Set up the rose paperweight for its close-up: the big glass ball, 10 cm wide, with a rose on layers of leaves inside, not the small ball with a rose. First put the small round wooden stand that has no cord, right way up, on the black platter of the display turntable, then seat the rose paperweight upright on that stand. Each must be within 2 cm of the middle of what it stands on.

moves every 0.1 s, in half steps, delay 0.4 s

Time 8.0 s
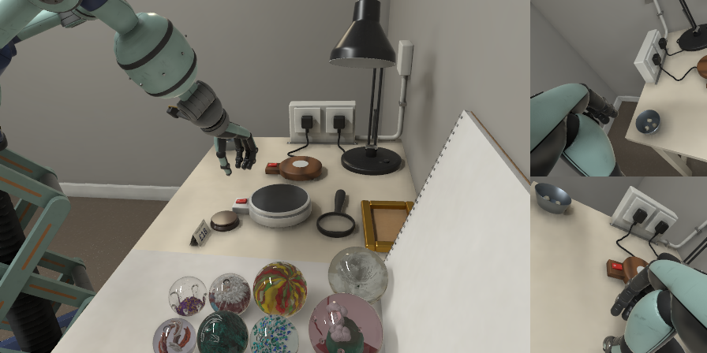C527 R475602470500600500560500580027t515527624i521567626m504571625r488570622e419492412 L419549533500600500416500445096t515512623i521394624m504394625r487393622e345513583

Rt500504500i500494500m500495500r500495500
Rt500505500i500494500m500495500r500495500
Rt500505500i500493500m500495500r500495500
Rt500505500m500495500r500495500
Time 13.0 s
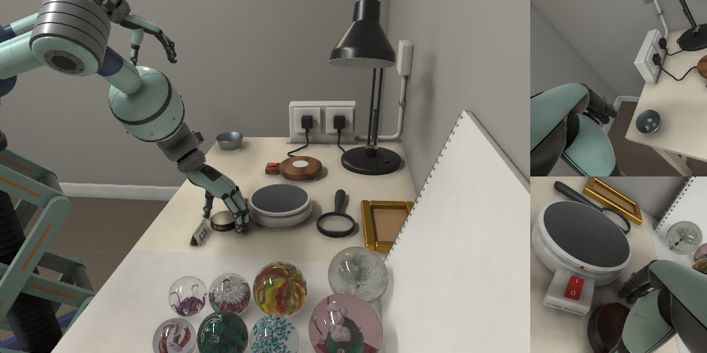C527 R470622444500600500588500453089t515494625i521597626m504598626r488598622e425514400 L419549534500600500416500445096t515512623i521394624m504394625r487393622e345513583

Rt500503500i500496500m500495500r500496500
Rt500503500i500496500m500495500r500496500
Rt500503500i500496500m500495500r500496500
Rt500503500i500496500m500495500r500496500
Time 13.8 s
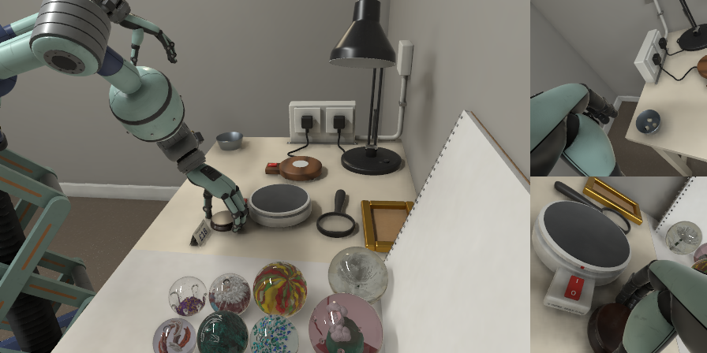C527 R470622444500600500588500453071t515501625i521587626m504586625r488588622e425514400 L419549534500600500416500445096t515512623i521394624m504394625r487393622e345513583

Rt500502500i500495500m500495500r500495500
Rt500503500i500495500m500499500r500495500
Rt500498500i500495500r500495500
Rt500501500i500498500m500498500r500493500
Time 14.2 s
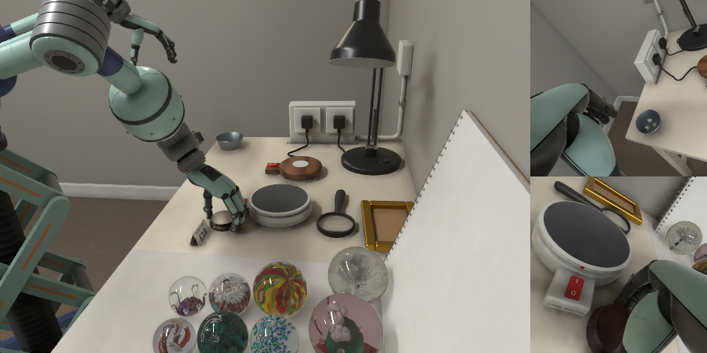C527 R470622444500600500588500453062t515503625i521582626m504580626r488583622e425514400 L419549534500600500416500445096t515512623i521394624m504394625r487393622e345513583

Rt500507500i500496499m500497499
Ri500498499m500497499
Rt501508500i500497499m500497499
Ri500496500r500499500
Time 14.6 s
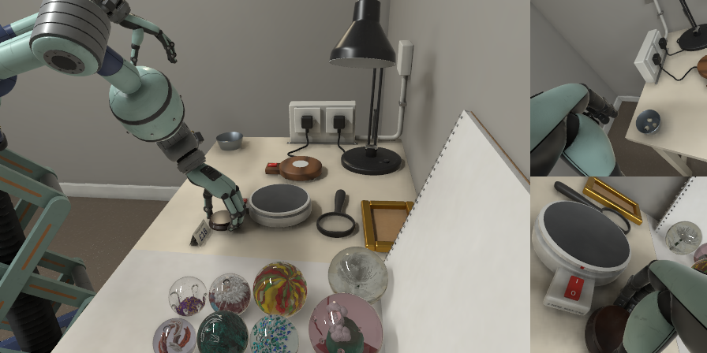C527 R470622444500600500588500453059t515504625i521578626m504578626r488577622e425514400 L419549534500600500416500445096t515512623i521394624m504394625r487393622e345513583

hold
hold
R498484496t500507500m500497500e506492521
R498470496
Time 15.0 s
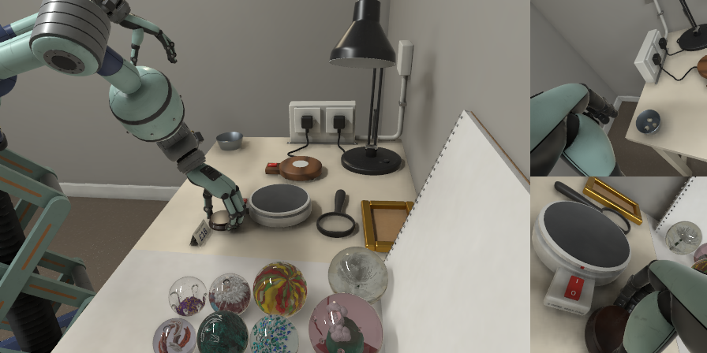C527 R470622444500600500588500453057t515505625i521577625m504576625r488572622e425514400 L419549534500600500416500445096t515512623i521394624m504394625r487393622e345513583

R498448496500494500500t500508500i500494499m500496499r500498500
R500434496500488500500t500509500i500493499m500495499
R514428498500478500500t500511500m500494499
R530434502500470500500
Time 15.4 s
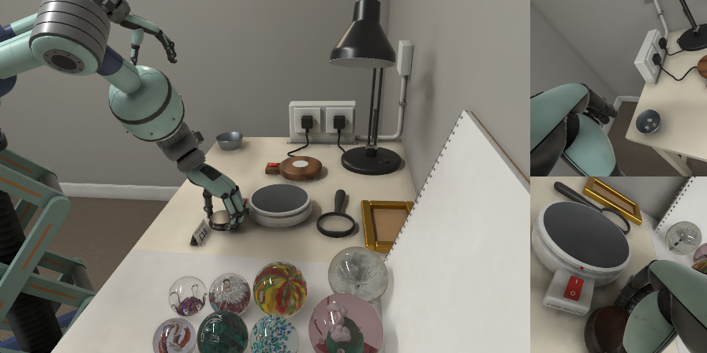C527 R470621444500600500588500453056t515506625i521576626m504576625r488571622e425513400 L419549534500600500416500445096t515512623i521394624m504394625r487393622e345513583

R549450510500464500500t500514500i499492499
R563468513500464500500
R571486516500464500500t500516499i500491499m501494499r500499500
R574494519500464500500
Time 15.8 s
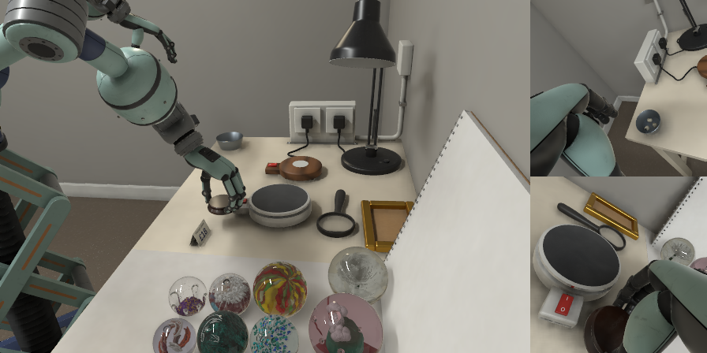C527 R471609444500600500592500460055t515506625i521576625m504575625r488569622e420507394 L419549534500600500416500445096t515512623i521394624m504394625r487393622e345513583

R574500519500464500500e533506560
R571504516500464498500e535510564
R561516515502470498500
R547528512502478498500
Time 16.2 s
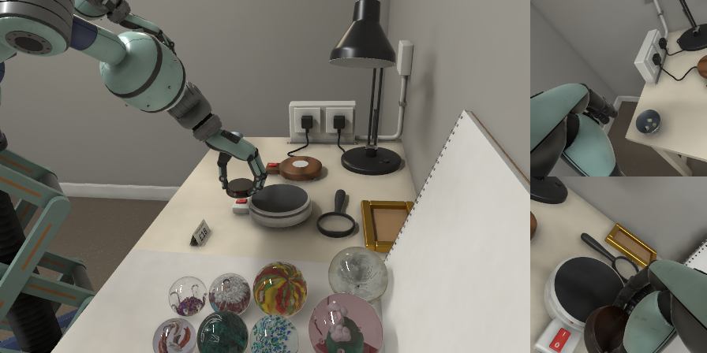C527 R484602447500600500599500485054t515506625i521576626m504575626r488569622e418505393 L419549534500600500416500445096t515512623i521394624m504394625r487393622e345513583

R527530507
R510528501500496500500
hold
R494504497
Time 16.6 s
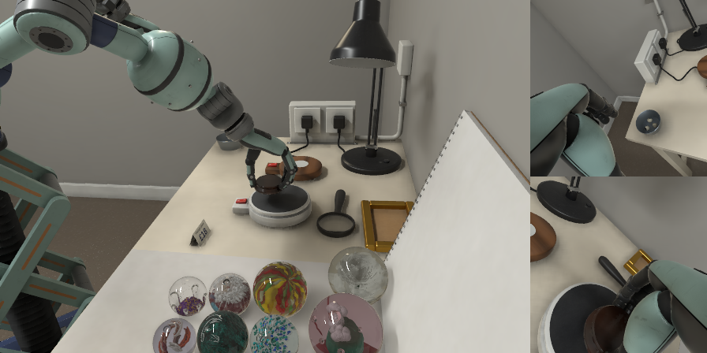C527 R499603452500600499600500510054t515507625i522576626m504575626r488568622e423507401 L419549534500600500416501445096t515512623i521394624m504394625r487393622e345513583

R494498497
hold
hold
R494502501
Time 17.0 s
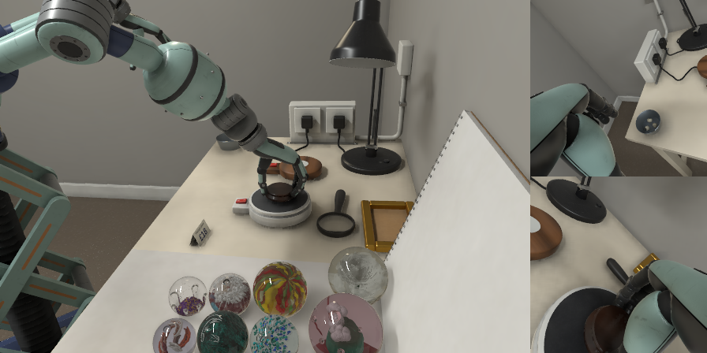C527 R503609453499600500599501516054t515507625i522576626m504575626r488568622e426510405 L419549534500600500416500445096t515512623i521394624m504394625r487393622e345513583

R493504505
R493506505
R494508503
R494508499
R494508497
